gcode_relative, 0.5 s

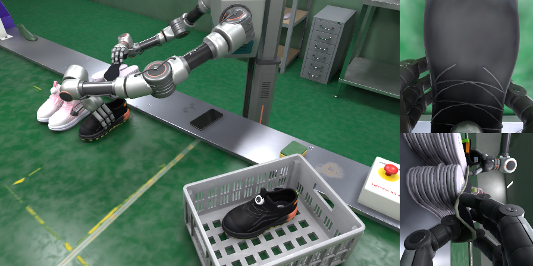R 632 -140 66, 9 99 -7, 1 7 100, 0, tips 0 -5 142, 23 1 144, 0 10 147, -23 -6 141. L 649 314 29, -18 -18 -97, 70 -71 0, 77, tips 0 50 145, 23 -47 146, 0 -44 147, -23 -43 146. Camera 312 1411 833, -6 -77 -64, -100 8 0

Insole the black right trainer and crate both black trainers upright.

T1 G91 G1 X-1.0 Y-0.1 Z75.6 A0.0 B-0.2 C0.2 S0.3
T1 M100 (index) 0.0 -1.5 0.4
T1 M100 (middle) 0.0 -1.3 -0.9
T1 M100 (ring) 0.0 -2.9 -0.9
T2 G91 G1 X-1.6 Y-1.8 Z37.4 A0.1 B-0.1 C0.8 S62.2
